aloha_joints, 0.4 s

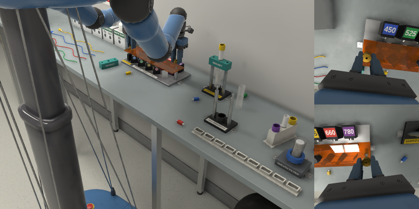R joints -21 40 62 0 -102 -158, 619 -6 121, 0 0 -100, -1 -100 0, 26. L joints 11 46 46 0 -91 158, 670 335 89, 0 0 -100, -18 -98 0, 24. Torso joints 757. Base. Camera -565 -799 824, 65 50 -56, 61 -79 0
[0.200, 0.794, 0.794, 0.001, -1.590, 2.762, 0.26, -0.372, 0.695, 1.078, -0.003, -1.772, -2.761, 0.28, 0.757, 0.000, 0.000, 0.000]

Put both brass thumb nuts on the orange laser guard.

[0.200, 0.799, 0.774, 0.001, -1.574, 2.762, 0.00, -0.371, 0.697, 1.042, -0.003, -1.738, -2.761, 0.00, 0.757, 0.000, 0.000, 0.000]
